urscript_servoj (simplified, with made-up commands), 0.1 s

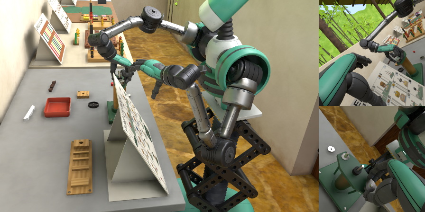R joints 118 8 -113 63 135 -115 -151, 472 -57 1012, -1 1 -100, -92 -39 1, 29, tips 15 24 125, 24 69 125, 6 67 125, -10 40 66, -21 40 59. L joints 29 27 25 129 92 -94 -20, 410 206 1118, 31 -52 -80, -41 69 -60, 96, tips 15 12 123, 21 -106 124, 4 -106 125, -13 -107 122, -28 -104 102. Torso joints 231. Base. Camera 578 1174 1536, -20 -86 -46, -98 19 7
right: servoj([2.0577, 0.1379, -1.9706, 1.0934, 2.3524, -2.0153, -2.6384])
right: rq_move(177)
right: set_thumb([0.015, 0.024, 0.125])
right: set_index([0.024, 0.069, 0.125])
right: set_middle([0.006, 0.067, 0.125])
right: set_ring([-0.010, 0.040, 0.066])
right: set_little([-0.021, 0.040, 0.059])
left: servoj([0.5120, 0.4651, 0.4421, 2.2506, 1.6027, -1.6408, -0.3566])
left: rq_move(0)
left: set_thumb([0.015, 0.012, 0.123])
left: set_index([0.021, -0.106, 0.124])
left: set_middle([0.004, -0.106, 0.125])
left: set_ring([-0.013, -0.107, 0.122])
left: set_little([-0.028, -0.104, 0.102])
set_torso([0.231])
set_base([0.000, 0.000, 0.0000])

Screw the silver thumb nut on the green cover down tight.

right: servoj([2.0625, 0.1802, -1.9845, 1.0943, 2.4524, -1.9528, -2.4523])
right: rq_move(191)
right: set_thumb([0.015, 0.030, 0.124])
right: set_index([0.024, 0.068, 0.125])
right: set_middle([0.006, 0.066, 0.125])
right: set_ring([-0.010, 0.040, 0.065])
left: servoj([0.5151, 0.4662, 0.4402, 2.2518, 1.6022, -1.6406, -0.3533])
set_base([0.000, 0.000, -0.0001])
